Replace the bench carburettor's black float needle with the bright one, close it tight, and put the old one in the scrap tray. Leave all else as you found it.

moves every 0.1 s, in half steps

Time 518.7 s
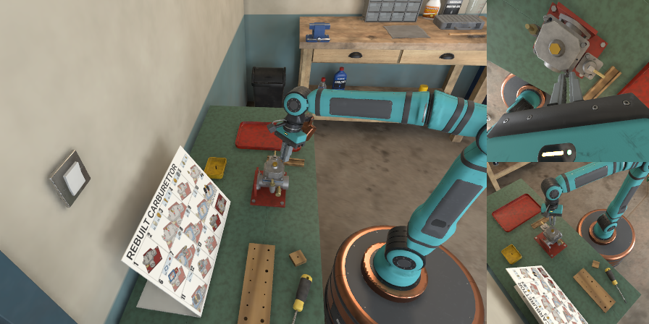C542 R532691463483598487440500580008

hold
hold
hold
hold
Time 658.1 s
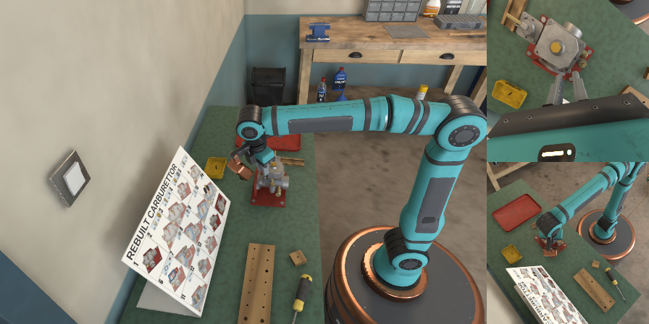C542 R513688444517598512561499420018

hold
hold
hold
hold
hold
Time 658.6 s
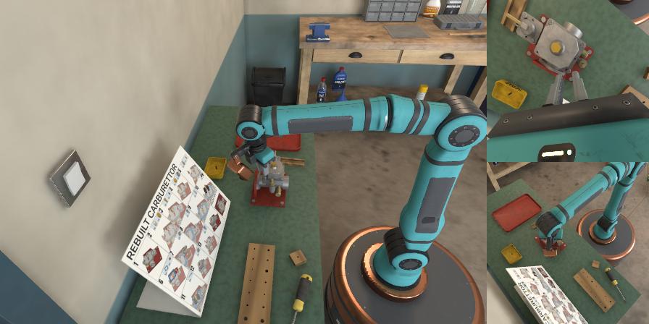C542 R513688444517598512561499420018

hold
hold
hold
hold
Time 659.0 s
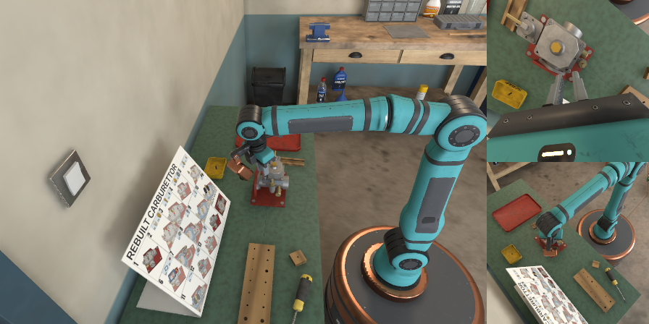C542 R513688444517598512561499420018

R504512500500500500497
R506526499500500500496
R506536499
R506532499
